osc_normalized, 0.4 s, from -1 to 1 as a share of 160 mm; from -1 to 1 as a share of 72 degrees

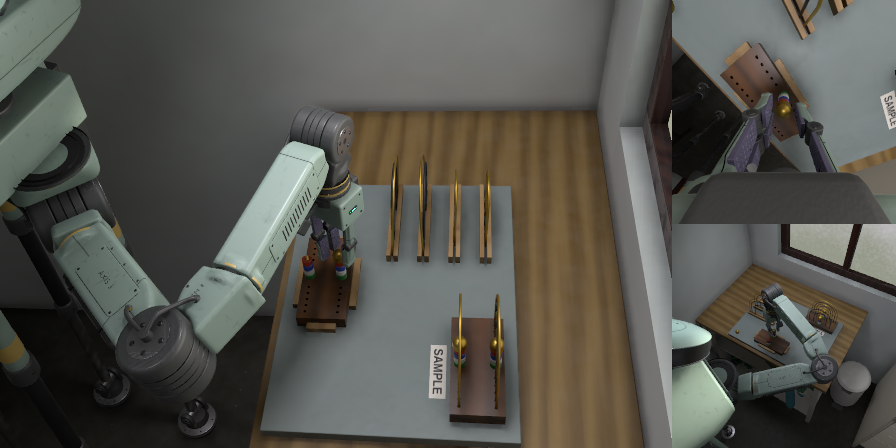R 579 170 108, -1 0 -100, 97 -25 -1, 28. Base. Camera 1046 -574 1126, -36 57 -74, 90 43 -10

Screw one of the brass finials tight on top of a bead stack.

[-0.002, 0.001, 0.000, 0.001, 0.001, 0.003, 0.78, 0.000, 0.000, 0.000]
